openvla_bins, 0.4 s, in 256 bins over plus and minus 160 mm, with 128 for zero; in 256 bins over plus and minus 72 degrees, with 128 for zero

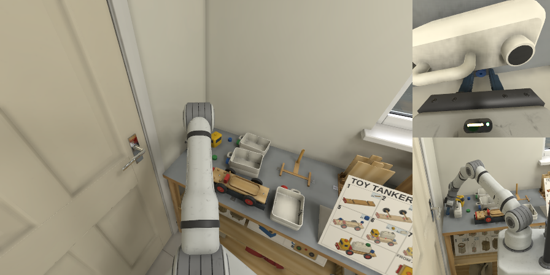R -96 62 1109, -28 61 74, -58 50 -64, 35. Base. Head -51 39. Camera 1534, 0 -78 -63

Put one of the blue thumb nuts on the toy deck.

128 129 129 128 128 128 80 128 128 128 128 128
